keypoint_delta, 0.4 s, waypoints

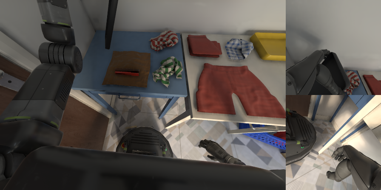R 381 704 -73, 4 100 -7, -50 9 86, 50, tips 15 14 124, 21 79 125, 4 79 125, -13 79 122, -27 82 110. L -101 129 570, 73 67 13, 17 0 -99, 96, tips 16 26 116, 21 -117 117, 5 -115 120, -12 -115 118, -29 -110 98. Base. Head 5 55. Camera 1226, -2 91 42, 100 2 0

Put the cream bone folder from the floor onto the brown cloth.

R500500499500500500499500500t500500500i500500500m500500500r500500500l500500500 L529535522451535478478531481t496483506i500521507m500514502r501513504l500500500 B500500500
